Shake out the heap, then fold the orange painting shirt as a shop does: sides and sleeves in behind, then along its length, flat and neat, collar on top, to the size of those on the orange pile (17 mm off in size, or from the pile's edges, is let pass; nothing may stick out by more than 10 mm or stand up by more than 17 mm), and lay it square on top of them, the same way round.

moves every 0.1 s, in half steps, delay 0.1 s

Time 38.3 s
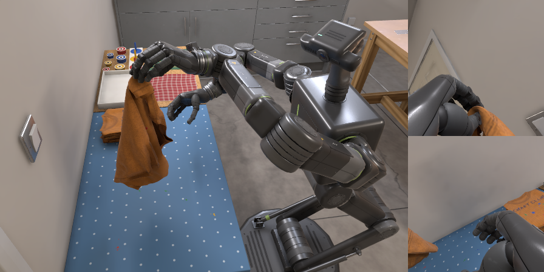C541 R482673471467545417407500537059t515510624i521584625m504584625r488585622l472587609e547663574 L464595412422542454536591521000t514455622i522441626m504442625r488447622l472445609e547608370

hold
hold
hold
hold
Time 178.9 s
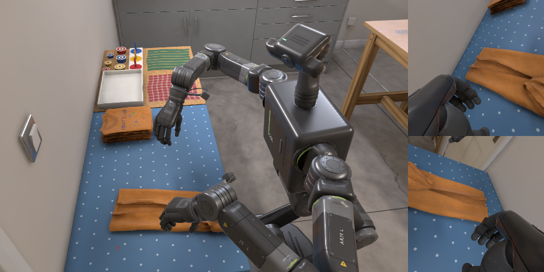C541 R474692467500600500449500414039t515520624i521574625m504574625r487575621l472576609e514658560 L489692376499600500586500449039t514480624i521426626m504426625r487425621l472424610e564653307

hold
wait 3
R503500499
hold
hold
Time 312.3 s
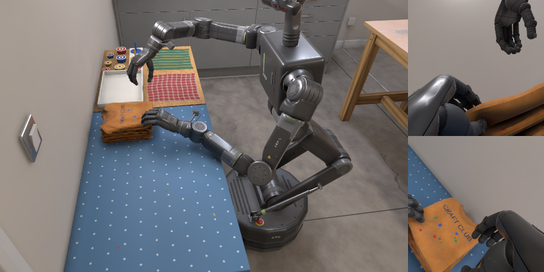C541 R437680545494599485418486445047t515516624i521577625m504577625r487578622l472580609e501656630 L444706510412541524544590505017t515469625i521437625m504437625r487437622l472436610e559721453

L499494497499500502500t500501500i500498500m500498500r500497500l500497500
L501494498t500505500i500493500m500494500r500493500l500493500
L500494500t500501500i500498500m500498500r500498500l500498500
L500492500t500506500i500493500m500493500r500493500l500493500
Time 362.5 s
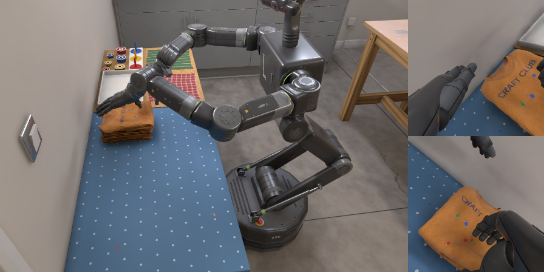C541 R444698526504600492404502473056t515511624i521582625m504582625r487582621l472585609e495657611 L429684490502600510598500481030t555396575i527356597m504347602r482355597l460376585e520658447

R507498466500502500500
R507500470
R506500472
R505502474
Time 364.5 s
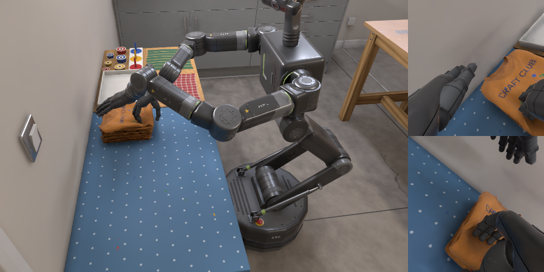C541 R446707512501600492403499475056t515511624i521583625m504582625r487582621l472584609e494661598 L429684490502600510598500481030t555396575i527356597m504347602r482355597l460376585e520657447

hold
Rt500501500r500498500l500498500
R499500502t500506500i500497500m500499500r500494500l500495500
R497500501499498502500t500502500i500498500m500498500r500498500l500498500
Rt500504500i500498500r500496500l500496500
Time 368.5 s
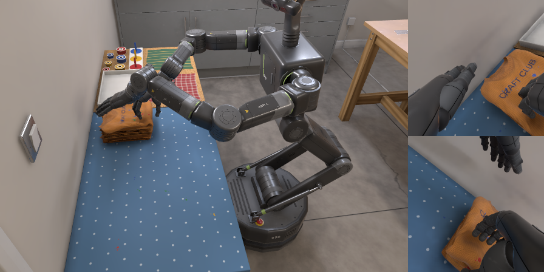C541 R446701512499600491403496475055t515512625i521582625m504582625r487582621l473585609e494658599 L429684490502600510598500481030t555396575i527356597m504347602r482355597l460376585e520657447

R502482501502500496500
hold
hold
R501498503
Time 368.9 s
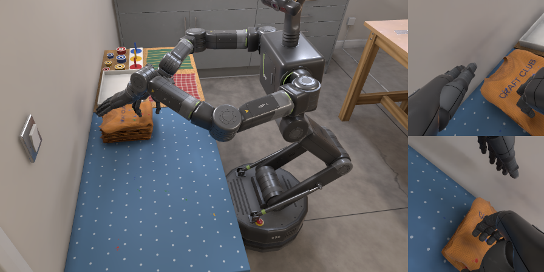C541 R446698512501600491403499475056t515511625i521582625m504582625r487582621l473585609e494657598 L429684490502599510598500481030t555396575i527356597m504347602r482355597l460376585e520657447

hold
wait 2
R500492511500496500500
R495484522501494498500
R491478531500492500500
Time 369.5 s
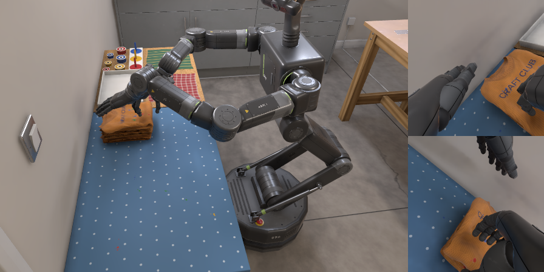C541 R446697513502600492404499473056t515511625i521582625m504582625r487582621l473585609e494657599 L429684490502599510598500481030t555396575i527356597m504347602r482355597l460376585e520657447

R492478533500490500500
R490476537500490500500
R487476540501490498500
R483476543498490499500e505488533
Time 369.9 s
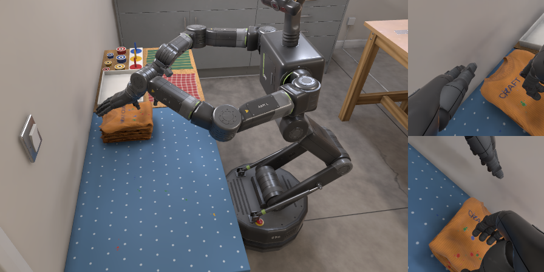C541 R443692520503600492406500467056t515511625i521582625m504582625r487582621l473585609e495655605 L429684490502599510598500481030t555396575i527356597m504347602r482355597l460376585e520657447

R480476544498490499500
R480476546500490500500
R480478546500492500500
R475480546500492500500
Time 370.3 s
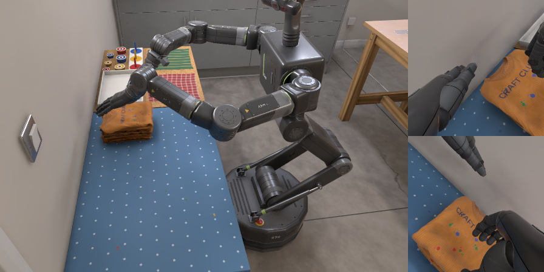C541 R439688529504600492408500460056t515511625i521582625m504582625r487582621l473585609e496653612 L429684490502600510598500481030t555396575i527356597m504347602r482355597l460376585e520657447

R472480547500492500500
R471482544500494500500
R472484542498494499500
R471484540498494499500
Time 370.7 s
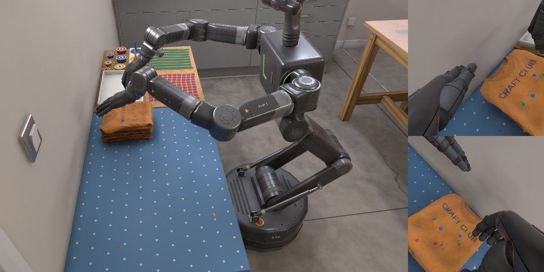C541 R432684539504600492411500455056t515511625i521582625m504582625r487582621l473585609e497652617 L429684490502600510598500481030t555396575i527356597m504347602r482355597l460376585e520657447

R470486537
R472488533500498500500
R475490531500498500500
R477492527500498500500
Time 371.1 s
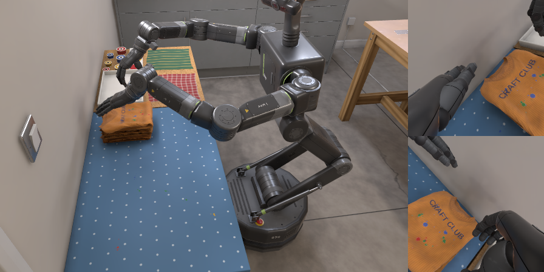C541 R426682546505599491412501452056t515511625i521582625m504582625r487582621l473585609e497652618 L429684490502600510598500481030t555396575i527356597m504347602r482355597l460376585e520657447

R481494522
R490496513499498502500
R498496504
R502498501500500500500
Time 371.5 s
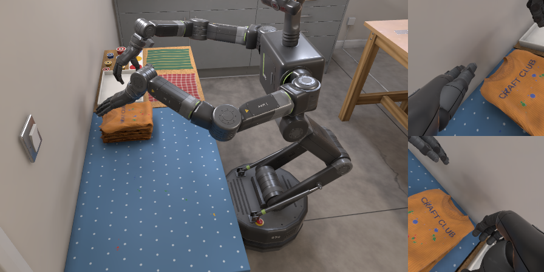C541 R422681550505599491413500451056t515511625i521582625m504582625r487582621l473585609e497652618 L429684490502600510598500481030t555396575i527356597m504347602r482355597l460376585e520657447

hold
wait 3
Lt503502501i499502502m500500501
Lt518518511i498508509m500507507r500502502l500499498
Lt522547529i496523520m500519516r502510510l501502503
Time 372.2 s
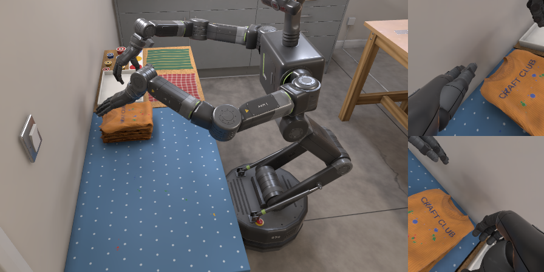C541 R422681550505599491413500451056t515511625i521582625m504582625r487582621l473585609e497652618 L429684490502600510598500481031t557397575i527358598m504346602r482355597l460376585e520657447

Lt501576544i495532524m500534520r504524518l505509510
Lt458591541i496524516m500534514r504531520l508511512
Lt442574522m500527508r503521512l509513512
Lt454545505i499508503m500515503r502513506
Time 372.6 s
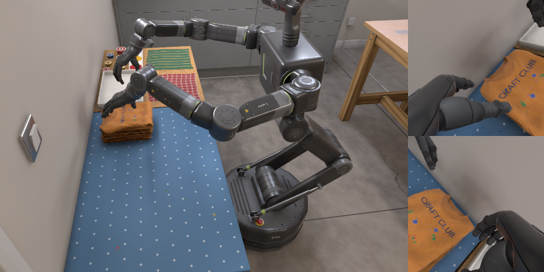C541 R422681550505599491413500451056t515511625i521582625m504582625r487582621l473585609e497652618 L429684490502600510598500481080t552481624i522389622m504383623r486382617l466386595e520657447

Lt481521497r501508503
Lt494508498l502503502
Rt500501500i500499500m500499500 L501498498t495501499i500500501m500503500r500506501l501503503
R498500499498504499500 L499500497502498501500t495498500l502504503
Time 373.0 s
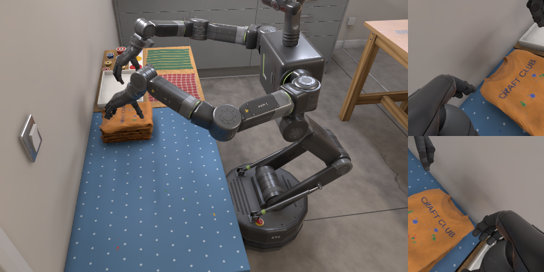C541 R422681550505599491413500451056t515511625i521582625m504582625r487582621l473585609e497652618 L429684490502600510598500481096t519512623i521398625m504393625r488392621l471393600e520657447

R494504499497506501500t500502500r500499500l500499500 L498502499502496501500t497496501i500501500m500505500r500505500l501505503
R492508499497506501500t500508499i499496500m500498500 L496504498502494501500t499497501
R493508501500506500500t500501500i500499500m500499500r500498500l500498500 L496506498503494499500t500495501i500505501m500506501r500505500l500502501
R491508500500506500500t500507500i500496500m500497500r500498500 L495506496503494499500t500494502i500503501m500501501l500503502
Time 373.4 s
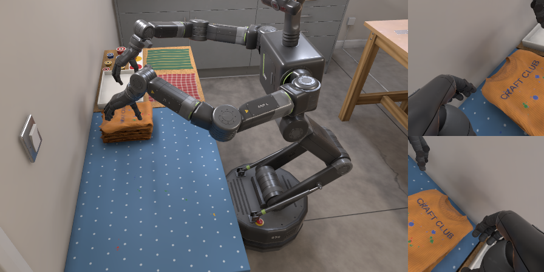C541 R420683550505599489411500455050t515516624i521580625m504581625r487582621l473584609e497653617 L428685489501599511599501484095t515508624i521398625m504398625r488398621l472399604e520658447

R490508498497506501500t500499500i500498500r500498500e497498492 L495506496502492501500t500489502i500505501m500501500r500505500l500504502
R490510498497508501500t500504500m500499500r500498500l500498500 L495508496502492501500t500496500i500504500m500504500r500504500l500499500
R489510500497508501500t501508499i500495500m500497500r500497500l500497500 L493510497502492501500t500494499i500508499m500510499r500505500l500502501
R489512500497508501500t500501500i500499500m500499500 L493508497502492501500t500502500i500499500m500501500r500503500l500503501
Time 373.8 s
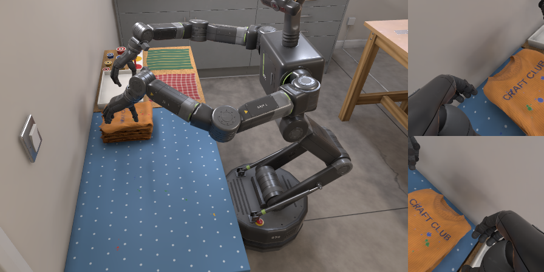C541 R418685550504599488409499460045t515518624i521578625m504579625r487579621l473581609e497653616 L426687489501599513599500489081t515499626i521405626m504402626r488403621l472401605e520659447

R489514500499510502500t500506499i500496499m500497499r500497500l500497500 L493512497502492501500t500503499i500498499m500501500r500502500l500499500
R489514500499510502500t499498500i500499500m500499500 L492512499502490501500t500499499i500503500m500504500r500505500l500501501
R487514499497508501500t500504500i500497500m500499500r500497500l500497500 L490512498501490503500t500493499i500510500m500512500r500511500l500505502
R487516499498510499500t500497501i500500501m500499501l500499500 L490512498501490503500t500490500i500511500m500512500r500505500
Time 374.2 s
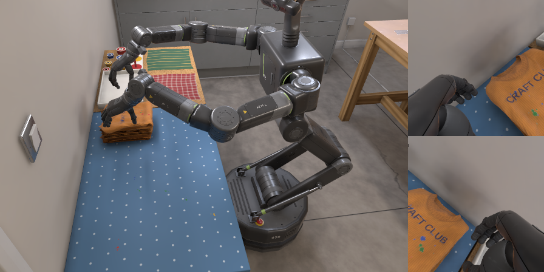C541 R415689549503599487406498466038t515522624i521574625m504576625r487576622l473578609e496654615 L424690488499599514600501496077t515499625i521407626m504407625r488408621l472401605e519660449

R488516497500510500500t500501500i500499500r500497500l500498500 L488514497502490501500t500489500i500511500m499510500r500505500l501510503
R488516497499510502500t500506499i500496500m500497500l500498500 L488514497502490501500t500495500i500501500m499500500r500504500l500506501
R487518499499510502500t500501500i500498500m500496500r500498500l500497500 L490516498499490502500t500501500i500501500m500502500r500502500l499500500
R487518499499510502500t500504499i500497499m500498499 L489518500499490502500t500498500i500504500m500505500r500505500l499501499
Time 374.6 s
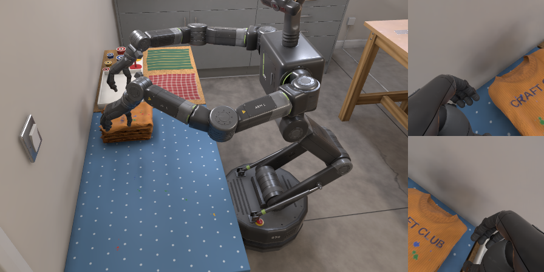C541 R411693549502599485404498473033t515525624i521571625m504574626r487573622l473576609e496656612 L421694487498599515600502503058t515489625i521417626m504417625r488416621l473417611e519661450

R488518497499510502500t500497501i500499500m500498500r500498500 L487518499501490503500t500495500i500508500m500505500r500505500l499504498
R490518498497510501500i500499500m500498500l500499500 L488518497502490501500t500490500i500504500m500505500
R491518496497510501500t500499500i500501500m499500500r500498500l500498500 L490516498502490501500t500490500i500505500m500505500r500505500
R490518498499510502500t500508498i500497499m500498499 L489516500499492502500t500496500i500505500m500505500r500505500
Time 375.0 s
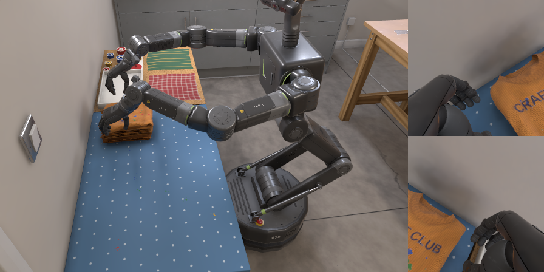C541 R408697548500599484402497480032t515523625i521570625m504571625r488571621l473574609e495658609 L418698487496599516599502511047t515484625i521423626m504422625r488421621l473422610e518663453

R490518498499508502500t500502500i500499500m500499500r500498500l500498500 L490516498499492502500t499496500i500506500m500505500r500505500l500505500
R492516499500506500500t500506499i500497500m500498500r500499500 L492516499500492500500t500499500i500502500m500501500r500506500
R492516499500506500500t500497501i500501501r500498500l500498500 L493514501500494500500t500492498i500504499m500502499r500505500l500506500
R493516497500506500500t500501500i500499500r500499500 L495514502500494500500t500496500i500503500m500503500
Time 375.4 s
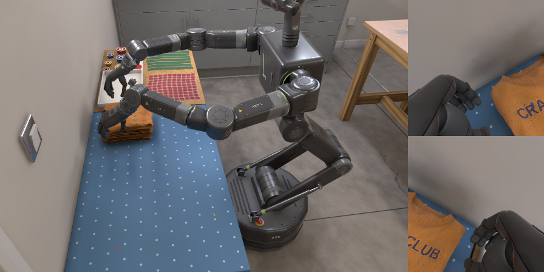C541 R406701548499599484401497485026t515528624i521568625m504570625r488569621l473572609e495659606 L415702487495599515599503516037t515479625i521428626m504427625r488428621l472426609e517664456

R495516498500506500500t500506499i500497500m500498500r500499500 L497514503t500497500i500503500m500501500r500503500l500503500
R495514496t500499500i500499500m501500500 L497514503499496502500t500493499i500505499m500503500
R495512496501504503500t500504499i500497499m500498499r500499500l500499500 L498514505499496502500t500498500i500502500m500504500r500502500l500502500
R496512498t500496501i500501500m500498500 L498512505500496500500t500496499i500503499m500502499
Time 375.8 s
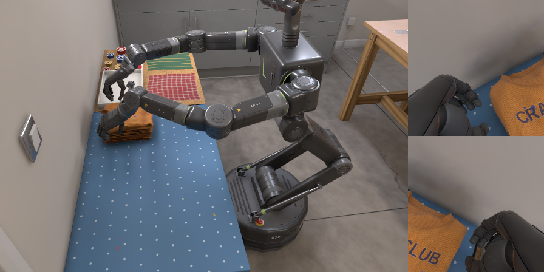C541 R404705547499599484401497488022t515530623i521566625m504569625r488568621l473570609e495661603 L414705487494599515598503520026t515472624i521433625m504430625r488431621l472429609e516665458

R497510497500504500500t500498500i500500501m499500500r500499500l500499500 L498510505500496500500t500501500i500500501m500501500r500502500l500502500
R497510497t500503499i500498500m500499500r500499500 L498508504t500499500i500501500m500501500
R499504497500502500500t500500501i500501500m500501500 L499506502t500492498i500504499m500503500
Rt501506499i500497499m500498500 Lt500501500i500501499m500499500
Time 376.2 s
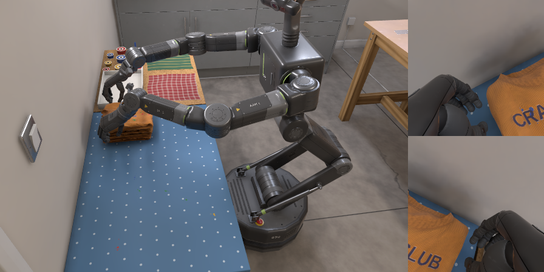C541 R403708546498599484400497491021t515530623i521565625m504568625r488567621l472569609e494662600 L413708488494599515598503522024t515471624i521434625m504432625r488433621l472431609e515666461

Rt501510498i500496499m500497500 Lt500495499i500504499m500501500
R504498500t500497500i500501500m500499500 L504496502t500505502i500497501
Ri500502501
R503498499t499491502 L504498502500498500500
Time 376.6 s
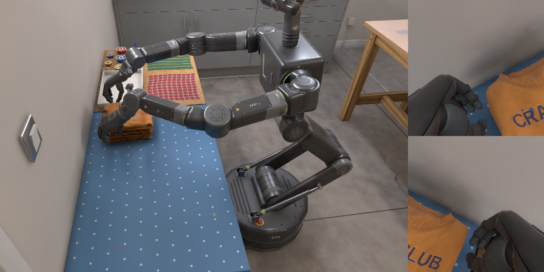C541 R403708546498599484400497491016t516534623i521564625m504566625r488567621l472569609e495662600 L413708488493599515598503522020t515469624i521436625m504433625r488433621l472431609e515666461

R503496497 L503498503
R504496495 L502496505
R504498495 L502496505
R505498494 L504496506
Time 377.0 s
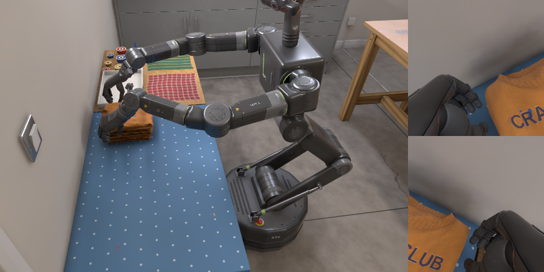C541 R403708545498599484400497491024t515527624i521566626m504567625r488567621l472569609e495662600 L413708489493599515597503523024t515472625i521433625m504434625r488433621l472431609e515666461

R504500491 L503498508
R504498491 L503498508
R504498491 L501498507
R505496494 L502496510
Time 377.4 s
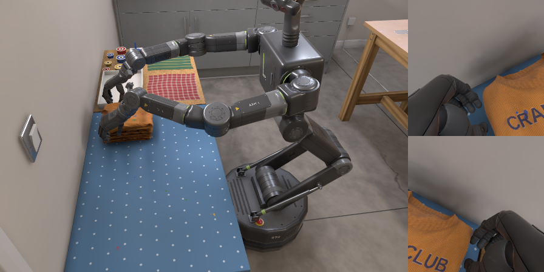C541 R403708544498599484400497491024t515527624i521566626m504567625r488567621l472569609e494662598 L412709490493599515597503523024t515472625i521433625m504434625r488433621l472431609e515666462

R506498492 L502496510
R504498491 L503496508
R504498491 L501496507
R504496491 L501496507
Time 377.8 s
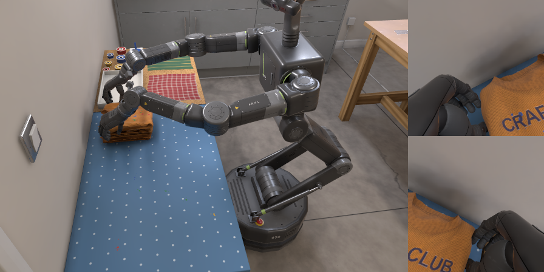C541 R403709542498599484400497491024t515527624i521566626m504567625r488567621l472569609e494662597 L412708492493599515597503523024t515472625i521433625m504434625r488433621l472431609e514666464

R504496491 L501498507
R504496491 L502498505
R506496492 L502496505
R506496492 L503496508
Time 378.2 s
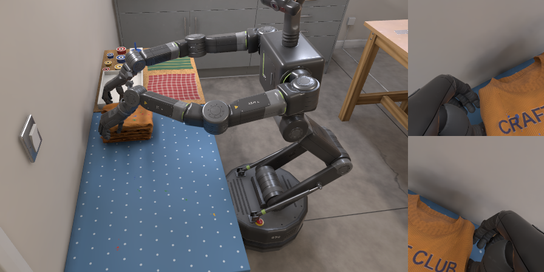C541 R403708540498599484400497491024t515527624i521566626m504567625r488567621l472569609e494662595 L412708493493599515597503523024t515472625i521433625m504434625r488433621l472431609e514666465

R506496492
R503494493 L502498505
R503494493 L502498505
R505496494 L502496505
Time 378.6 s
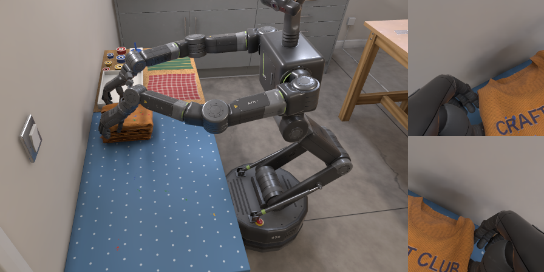C541 R404708538498599484400497491024t515527624i521566626m504567625r488567621l472569609e494662594 L412708495493599515597503523024t515472625i521433625m504434625r488433621l472431609e514666466

R504496495
R503496497 L504496502
hold
R504498500
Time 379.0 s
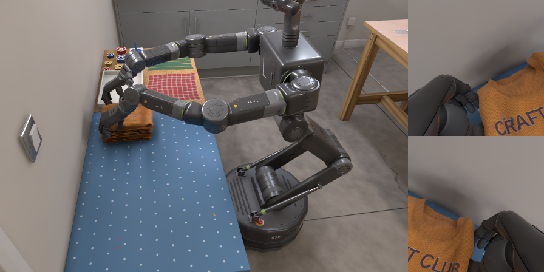C541 R404708537498599484400497491024t515527624i521566626m504567625r488567621l472569609e494662593 L412708495493599515597503523024t515472625i521433625m504434625r488433621l472431609e514666466

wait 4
R504496500
hold
hold
hold
R501500507 L504498495
R501500513 L504498491
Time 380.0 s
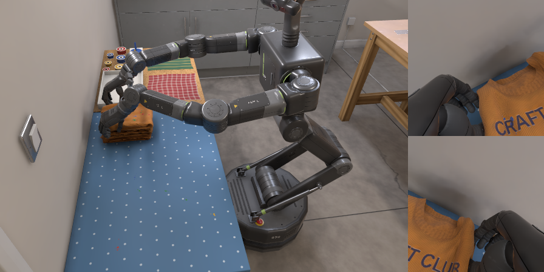C541 R404708537498599484400497491024t515527624i521566626m504567625r488567621l472569609e494662593 L412708495493599515597503523024t515472625i521433625m504434625r488433621l472431609e514666466

R501500518 L504498486
R500498520e500496511 L505498485501500503500
R500498524e501496513 L506498481e505498485
R500496524e502498514 L508498477
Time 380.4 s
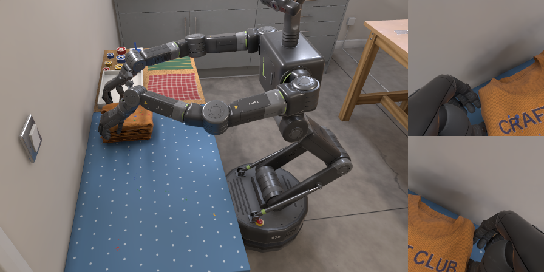C541 R404708540498599484400497491024t515527624i521566626m504567625r488567621l472569609e494662596 L412708493493599515597504523024t515472625i521433625m504434625r488433621l472431609e514666464

R504494526 L509492475
R504492530 L510494474
R505486522 L509488480
R510484513500498500500 L510486487498502499500
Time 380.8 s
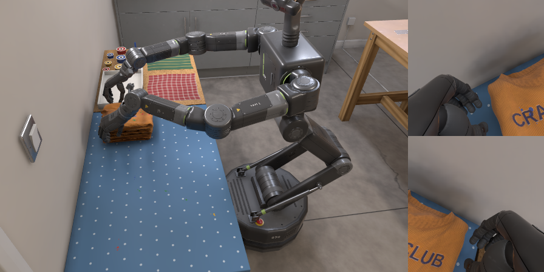C541 R403707546498599484400497491024t515527624i521566626m504567625r488567621l472569609e495661601 L413708488492599515597504523024t515472625i521433625m504434625r488433621l472431609e516666459

R515480507500494500500 L514480493500506500500
R516476507500492500500 L516474498500510500500
R519472506499488502500 L518470499500512500500
R522468505499484502500 L520466500500516500500
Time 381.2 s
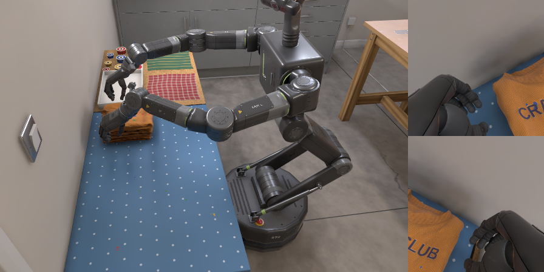C541 R405704548498599484401496488024t515527624i521566626m504567625r488567621l472569609e495660606 L415704486493599515598504519024t515472625i521433625m504434625r488433621l472431609e517665455

R523466504500482500500 L522466499500518500500
R523466504501482498500 L523466502500518500500
R523468504501484498500 L523466502500516500500
R521470503500486500500 L521468503500514500500
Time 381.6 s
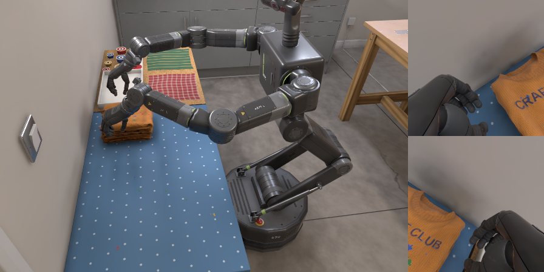C541 R410698549500599484403496476024t515527624i521566626m504567625r488567621l472569609e496659611 L419698486495599515600504507024t515472625i521433625m504434625r488433621l472431609e519664450

R521472503500486500500 L520470505500514500500
R521472503501488498500 L520472505499512497500
R519472502503488499500 L518472504499510497500
R520472500503488499500 L517472506498510499500
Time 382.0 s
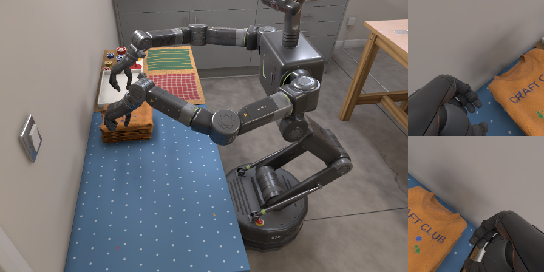C541 R414692550502599485406497466024t515527624i521566626m504567625r488567621l472569609e496657615 L423692487497599515600504497024t515472625i521433625m504434625r488433621l472431609e520662447

R520474500503490499500 L519476506496510498500
R520476500503492499500 L518476508496510498500e499482497
R517478501503492499500 L516476507498510499500
R516478498503492499500e503484503 L515478507498508499500
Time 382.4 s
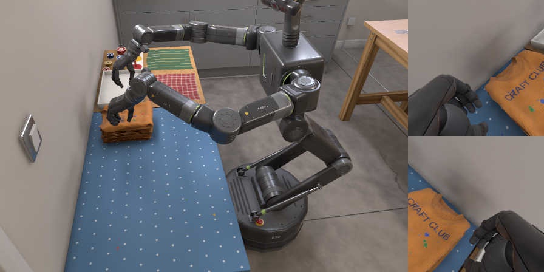C541 R417687550503599487409498459024t515527624i521566626m504567625r488567621l472569609e497655617 L427687488499599513599502490024t515472625i521433625m504434625r488433621l472431609e521659446

R516478498503492499500 L514480508496508498500
R513480499504492502500 L514480508496508498500
R513484499502494501500 L514482508498506499500
R512484499503496499500 L510486507498504499500
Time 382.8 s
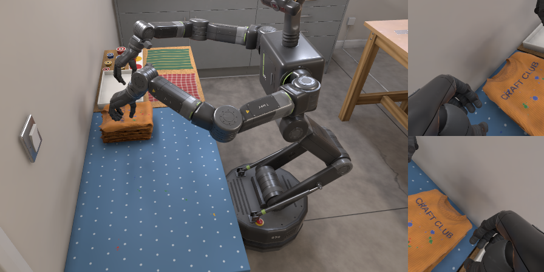C541 R420683550504599489411499454024t515527624i521566626m504567625r488567621l472569609e497652618 L429683489501599511599501483024t515472625i521433625m504434625r488433621l472431609e521657446

L507490503
hold
R504498500500498500500 L503498499
R504498500
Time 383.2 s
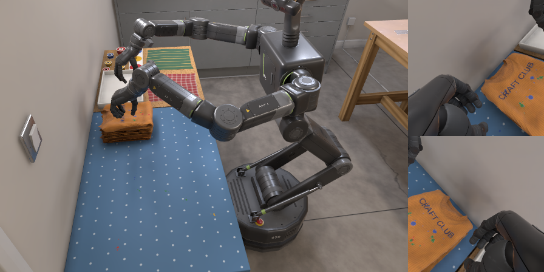C541 R421681550505599491412500452024t515527624i521566626m504567625r488567621l472569609e497651618 L431681490501599510598501482024t515472625i521433625m504434625r488433621l472431609e521656446

hold
Rt500499500i500502500m500501501r500501500l500501500 L504498500t500502500i500499500m500498500r500498500l500498500
R509498504499502502500 L510498498501500503500
R516498507498502505500t500498500i500502500m500502500r500502500l500502500 L517498497500500504500t500503500i500498500
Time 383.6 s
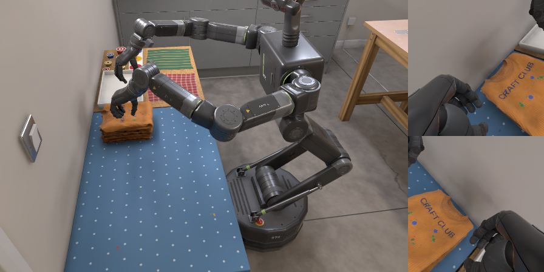C541 R422681550505599490413500451025t515527624i521567626m504567625r488567621l472570609e497651618 L431681490501599510598501482025t515473625i521433625m504433625r488432621l472431609e521656445

R522498510497500507500t500497500i500502500m500502500r500503500l500502500 L524498495499500506500t500503500i500498500m500498500r500498500l500498500
R525496509497500507500r500502500 L528496497501502507500
R526498510497500507500t500496500i500504500m500504500r500504500l500503500 L528496495501500507500t500503500i500497500m500496500r500496500l500496500
R528498510499500508500t500498500i500502500m500502500r500502500l500502500 L531498494501500507500m500498500r500498500l500498500
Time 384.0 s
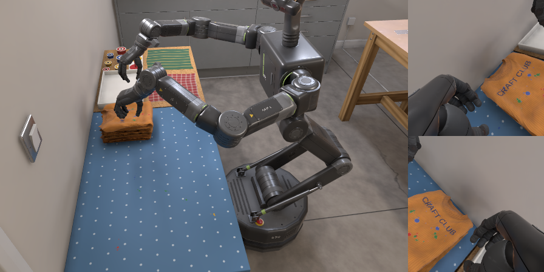C541 R426681552500599488412494452030t515524624i521569626m504569625r488570621l472572609e499653624 L435681489496599511598506481030t515476625i521431625m504431625r488430621l472428609e524658440

R530498511497500507500t500495500i500505500m500505500r500504500l500505500 L533500495502502510500t500504500i500495500m500496500r500496500l500495500
R532498512496500509500t500498500i500502500m500502500r500502500l500502500 L534498493502502510500t500502500i500498500m500499500r500499500l501498500
R532498512495498511500t500494500i500505500m500505500r500505500l500505500 L536498494501500512500t500505500i500495500m500495500r500495500l501495500
R534498513495498511500t501498500i500501500m500501500r500502500l500502500 L537498495501500512500t500502500i500499500m500498500r500498500l500499500
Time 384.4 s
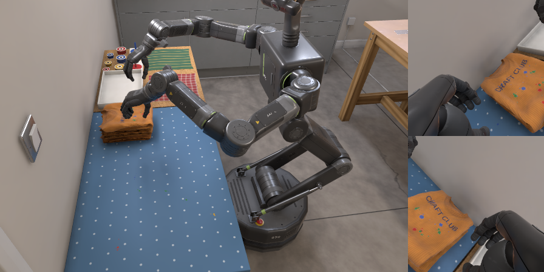C541 R431681554493599486413487452038t514521624i521573626m504573625r488574621l472576610e503655632 L442681488489599512597513481037t515479625i521427625m504427625r488427622l472424609e530661433

R535500516495500511500t501494500i500506500m500506500r500506500l500506500 L538498493501500512500t500507500i500494500m500493500r500493500l500494500
R535498516495500511500t500499500i500502500m500502500r500501500l500502500 L539498491501502512500t500502500i500499500m500499500r500499500l500499500
R536498514495498511500t500493500i500507500m500507500r500506500l500506500 L540498494501502512500t500507500i500494500m500494500r500494500l500493500e534506469
R538498513495498511500t500498500i500501500m500501500r500501500l500501500 L541500492501502512500t500501500i500498500m500499500r500499500l500499500
